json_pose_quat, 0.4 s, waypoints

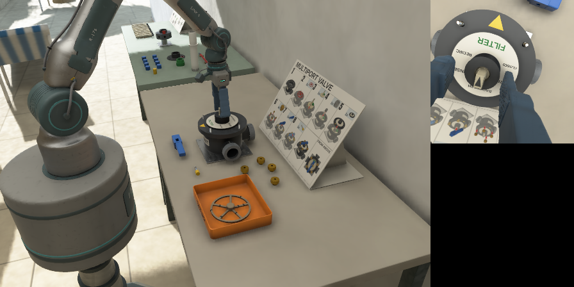R 499 249 153, 0 0 -100, -11 99 0, 64. Base. Camera 311 -936 749, 12 84 -53, 98 -17 -5
{"arm": {"position": [0.499, 0.249, 0.153], "rotation": [0.001, -0.057, 0.998, 0.000], "gripper": 0.064}, "base": [0.000, 0.000, 0.000]}

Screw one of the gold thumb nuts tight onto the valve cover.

{"arm": {"position": [0.520, 0.217, 0.188], "rotation": [0.002, -0.097, 0.995, 0.000], "gripper": 0.031}}
